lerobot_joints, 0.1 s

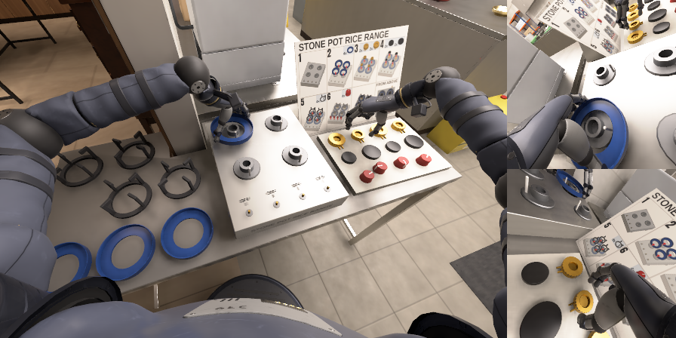R joints 71 43 -64 54 103 -71 -61, 656 -313 54, 0 0 -100, 45 89 0, 60, tips 15 10 124, 24 85 126, 6 85 125, -10 40 66, -21 39 60. L joints 79 40 -79 100 67 -67 29, 576 114 98, -7 6 -100, -85 52 9, 96, tips 17 24 117, 22 -118 118, 5 -116 120, -13 -111 120, -28 -105 102. Torso joints 645. Base. Camera 122 6 527, 58 5 -82, 9 -100 0
{"right_j1.pos": 70.5, "right_j2.pos": 42.6, "right_j3.pos": -64.3, "right_j4.pos": 53.6, "right_j5.pos": 103.1, "right_j6.pos": -71.3, "right_j7.pos": -60.6, "right_grip.pos": 62, "right_thumb_x.pos": 15.2, "right_thumb_y.pos": 9.8, "right_thumb_z.pos": 124.3, "right_index_x.pos": 23.8, "right_index_y.pos": 84.7, "right_index_z.pos": 125.6, "right_middle_x.pos": 5.8, "right_middle_y.pos": 84.5, "right_middle_z.pos": 125.4, "right_ring_x.pos": -9.8, "right_ring_y.pos": 40.0, "right_ring_z.pos": 66.0, "right_little_x.pos": -21.4, "right_little_y.pos": 38.6, "right_little_z.pos": 59.6, "left_j1.pos": 78.8, "left_j2.pos": 40.3, "left_j3.pos": -79.0, "left_j4.pos": 99.8, "left_j5.pos": 66.8, "left_j6.pos": -66.9, "left_j7.pos": 28.8, "left_grip.pos": 100, "left_thumb_x.pos": 17.4, "left_thumb_y.pos": 23.6, "left_thumb_z.pos": 117.2, "left_index_x.pos": 21.7, "left_index_y.pos": -117.6, "left_index_z.pos": 118.0, "left_middle_x.pos": 4.7, "left_middle_y.pos": -116.1, "left_middle_z.pos": 120.2, "left_ring_x.pos": -12.6, "left_ring_y.pos": -110.9, "left_ring_z.pos": 119.5, "left_little_x.pos": -28.2, "left_little_y.pos": -105.3, "left_little_z.pos": 101.6, "t1.pos": 645.5, "forward.pos": 0.0, "left.pos": 0.0, "turn_left.pos": 0.0}

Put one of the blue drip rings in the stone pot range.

{"right_j1.pos": 70.5, "right_j2.pos": 42.6, "right_j3.pos": -64.3, "right_j4.pos": 53.6, "right_j5.pos": 103.1, "right_j6.pos": -71.3, "right_j7.pos": -60.6, "right_grip.pos": 62, "right_thumb_x.pos": 15.2, "right_thumb_y.pos": 9.7, "right_thumb_z.pos": 124.2, "right_index_x.pos": 23.7, "right_index_y.pos": 84.9, "right_index_z.pos": 125.6, "right_middle_x.pos": 5.8, "right_middle_y.pos": 84.3, "right_middle_z.pos": 125.4, "right_ring_x.pos": -9.8, "right_ring_y.pos": 40.1, "right_ring_z.pos": 65.9, "right_little_x.pos": -20.7, "right_little_y.pos": 38.5, "right_little_z.pos": 60.1, "left_j1.pos": 76.9, "left_j2.pos": 40.2, "left_j3.pos": -79.6, "left_j4.pos": 99.5, "left_j5.pos": 65.0, "left_j6.pos": -65.3, "left_j7.pos": 29.0, "left_grip.pos": 100, "left_thumb_x.pos": 15.4, "left_thumb_y.pos": 6.6, "left_thumb_z.pos": 122.2, "left_index_x.pos": 21.2, "left_index_y.pos": -101.2, "left_index_z.pos": 124.2, "left_middle_x.pos": 4.4, "left_middle_y.pos": -106.4, "left_middle_z.pos": 122.8, "left_ring_x.pos": -12.0, "left_ring_y.pos": -106.4, "left_ring_z.pos": 121.0, "left_little_x.pos": -28.2, "left_little_y.pos": -105.7, "left_little_z.pos": 101.1, "t1.pos": 645.5, "forward.pos": 0.1, "left.pos": 0.0, "turn_left.pos": 0.0}
